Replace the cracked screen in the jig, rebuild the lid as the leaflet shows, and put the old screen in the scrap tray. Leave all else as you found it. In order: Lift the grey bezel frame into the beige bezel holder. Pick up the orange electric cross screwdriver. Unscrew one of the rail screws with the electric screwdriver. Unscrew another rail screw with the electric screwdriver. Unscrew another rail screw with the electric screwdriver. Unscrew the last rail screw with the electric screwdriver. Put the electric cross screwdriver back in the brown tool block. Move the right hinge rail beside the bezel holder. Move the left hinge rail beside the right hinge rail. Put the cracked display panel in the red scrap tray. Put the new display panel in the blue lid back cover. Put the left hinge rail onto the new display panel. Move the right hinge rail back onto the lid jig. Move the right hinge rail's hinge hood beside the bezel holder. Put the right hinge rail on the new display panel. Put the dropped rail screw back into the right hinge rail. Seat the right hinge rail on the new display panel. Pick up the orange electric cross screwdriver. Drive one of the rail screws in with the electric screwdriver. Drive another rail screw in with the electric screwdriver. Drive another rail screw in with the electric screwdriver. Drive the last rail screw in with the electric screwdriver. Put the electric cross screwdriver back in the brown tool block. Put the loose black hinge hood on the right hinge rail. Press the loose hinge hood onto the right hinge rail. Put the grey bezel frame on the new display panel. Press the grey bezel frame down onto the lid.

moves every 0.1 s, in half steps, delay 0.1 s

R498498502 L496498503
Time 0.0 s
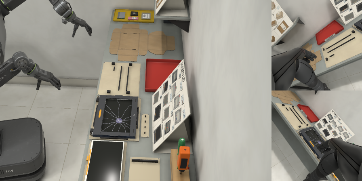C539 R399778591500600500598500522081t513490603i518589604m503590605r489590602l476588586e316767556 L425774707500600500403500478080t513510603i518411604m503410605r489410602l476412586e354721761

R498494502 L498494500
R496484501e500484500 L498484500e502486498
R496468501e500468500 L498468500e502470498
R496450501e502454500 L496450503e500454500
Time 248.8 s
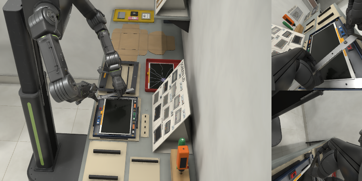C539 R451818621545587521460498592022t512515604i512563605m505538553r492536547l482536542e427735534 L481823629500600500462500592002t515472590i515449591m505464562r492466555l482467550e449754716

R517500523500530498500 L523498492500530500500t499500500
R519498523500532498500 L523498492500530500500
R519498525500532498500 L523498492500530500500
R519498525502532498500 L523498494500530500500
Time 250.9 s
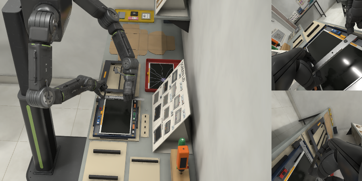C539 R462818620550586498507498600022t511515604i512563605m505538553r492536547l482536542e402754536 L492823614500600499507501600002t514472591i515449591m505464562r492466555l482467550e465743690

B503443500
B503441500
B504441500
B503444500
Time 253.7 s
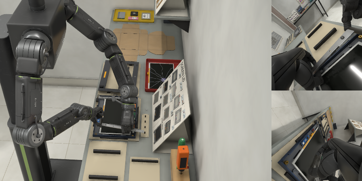C539 R462817573550586498507498600023t512515604i512563605m505538553r492536547l482536542e402754491 L492827567500600500507500600003t514472590i515449591m505464562r492466555l482467550e464744645

R493496503 L493514503
R493496503 L493512503
L493510503
R496496503 L494506503
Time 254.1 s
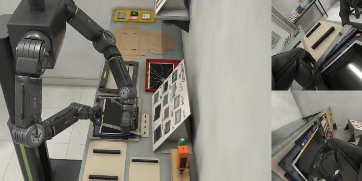C539 R461816573550586498507498600023t512515604i512563605m505538553r492536547l482536542e401754491 L491829567500600500507500600003t514472590i515449591m505464562r492466555l482467550e463746644

L496504503t500503500i499497500
L496502503
L497500505
L497500507t500504501i500495500
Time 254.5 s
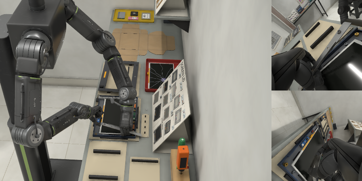C539 R461816573550586498507498600023t512515604i512563605m505538553r492536547l482536542e401754491 L490830567500600500507500600006t514474590i515447592m505464562r492466555l482467550e463746644

Li500497500
L499498506t499506500i499493500
L499498506
hold
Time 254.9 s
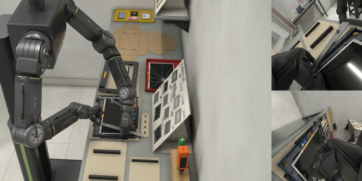C539 R461816573550586498507498600023t512515604i512563605m505538553r492536547l482536542e401754491 L490831568500600500507500600012t514478591i514443592m505464562r492466555l482467550e462746644

L499496504t500502500i500499500
L496480503
L496464503
Rt501523494 L496450501
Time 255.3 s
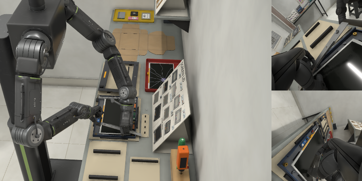C539 R461816573550586498507498600023t512515604i512563605m505538553r492536547l482536542e401754491 L490830569500600500507500600018t514482590i514439592m505464562r492466555l482467550e463746645

L498444502
L498444500
L500448500e520472521
L498466500
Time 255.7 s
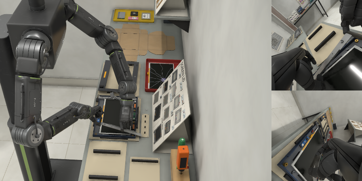C539 R461816573550586498507498600023t512515604i512563605m505538553r492536547l482536542e401754491 L490820569501600500507500600018t514482590i514439592m505464562r492466555l482467550e467741651

hold
hold
hold
L498498502
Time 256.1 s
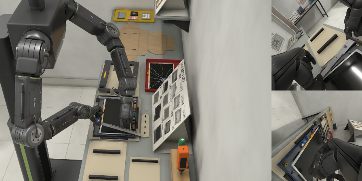C539 R461816573550586498507498600023t512515604i512563605m505538553r492536547l482536542e401754491 L490817569500600500507500600018t514482590i514439592m505464562r492466555l482467550e468740652

hold
Lt500500501i499499501
Lt501504507i499493508
Lt500514513i498483513
Lt499524512i499478511
Lt499524506i501482504
